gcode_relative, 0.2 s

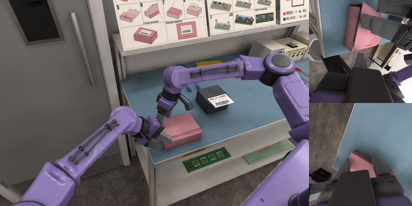R 530 -74 59, 6 20 -98, 38 -91 -16, 66. L 429 -14 82, -26 -68 -69, -11 -69 72, 0. Base. Camera 126 273 646, 59 -44 -68, -60 -80 0

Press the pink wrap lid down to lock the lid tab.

T1 G91 G1 X0.3 Y0.2 Z-0.4 A0.0 B0.0 C0.0 S66.1
T2 G91 G1 X0.0 Y1.1 Z0.8 A0.0 B0.0 C0.0 S0.6
